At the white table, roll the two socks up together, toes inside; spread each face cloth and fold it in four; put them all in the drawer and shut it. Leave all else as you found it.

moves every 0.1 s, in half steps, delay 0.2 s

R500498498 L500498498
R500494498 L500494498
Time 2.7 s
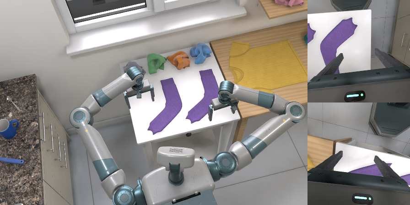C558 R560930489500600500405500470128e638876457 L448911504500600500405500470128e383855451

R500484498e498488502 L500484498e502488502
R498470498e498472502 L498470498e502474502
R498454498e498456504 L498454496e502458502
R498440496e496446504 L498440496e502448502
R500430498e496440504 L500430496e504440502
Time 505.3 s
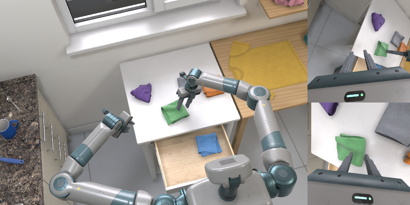C558 R506931505475596488587528540049e597858470 L435896460516591539564460566040e378839362

R498518498
hold
hold
hold
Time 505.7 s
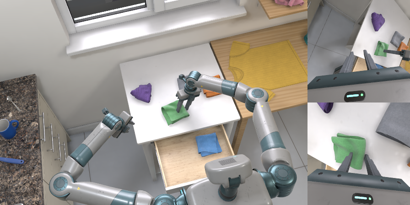C558 R505936505475596488587528541049e595862470 L435896460516591539564460566040e378839362

R500502498500500500493
hold
R501500496500500500493
hold
R502500498500500500493
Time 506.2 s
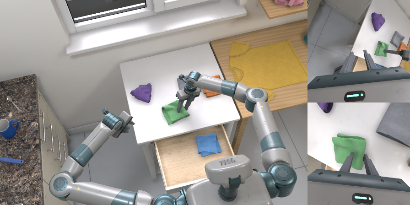C558 R505936505475596488587527541042e595862470 L435896460517591539564460566040e378839363

R502500498
R502500498500500500493
hold
R502502498500500500493
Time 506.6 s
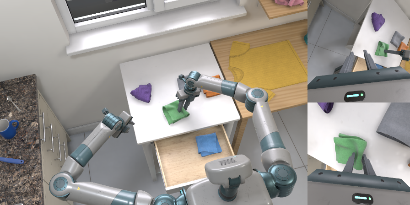C558 R505936505475596488587528541029e595862470 L435896460516591539564460566040e378839362

hold
R504502499500500500493
hold
R504502499500500498494
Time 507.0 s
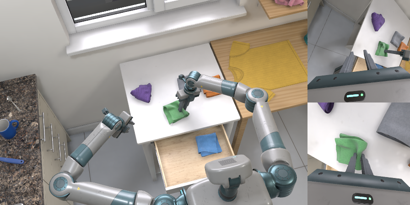C558 R505936505475596488587528541018e595862470 L435896460516591539564460566040e378839363

hold
hold
hold
R504502499500500500495
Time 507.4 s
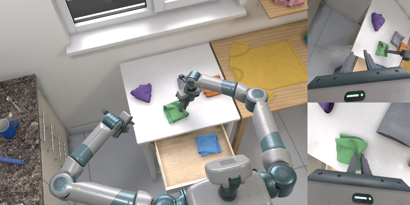C558 R505936505475596488587528541014e595862470 L435896460516591539564460566040e378839363

hold
hold
hold
hold
hold
